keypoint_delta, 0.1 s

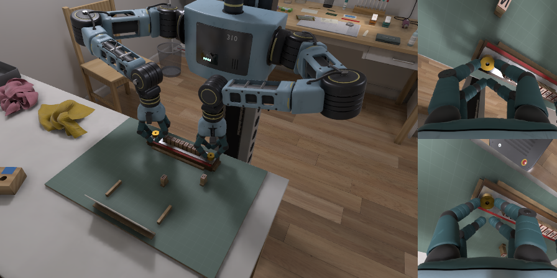R -159 605 689, 0 100 0, 100 0 0, 19, tips 19 -18 131, 19 18 131, -19 10 129, -19 -10 129. L 28 606 627, 0 100 0, -100 0 0, 18, tips 19 17 130, 19 -17 131, -19 -6 127, -19 5 126. Base. Camera 659, 2 66 75, 100 -4 0

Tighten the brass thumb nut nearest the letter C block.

R496500500516501505486501497t500504499i500495499m500503501r500497501 L504499499515501504485501495t500489497i500518493m500506497r500494498 B500500500
